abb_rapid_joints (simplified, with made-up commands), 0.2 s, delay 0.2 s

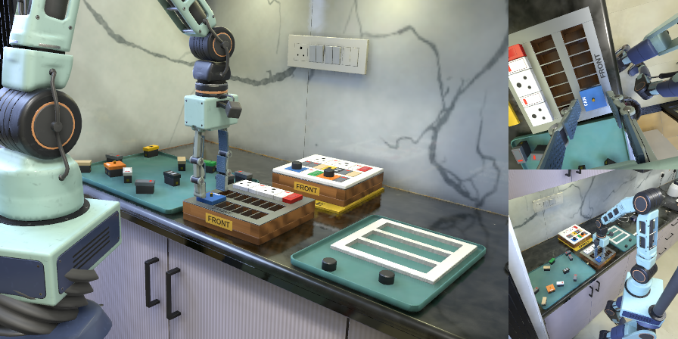R joints 27 9 -10 130 2 42 -99, 309 -208 78, 0 0 -100, -87 48 0, 52. Torso joints 333. Base. Camera -719 -489 421, 94 18 -28, 19 -98 3
MoveAbsJ [27.1,9.1,-9.9,129.5,1.8,41.5,-99.3], v10, fine, tool0;
g_MoveTo 52.3;
Set_torso [332.8];
Set_base [0.0,0.0,0.0];

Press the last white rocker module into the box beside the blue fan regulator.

MoveAbsJ [17.2,5.8,-7.7,125.0,0.6,49.6,-56.3], v300, fine, tool0;
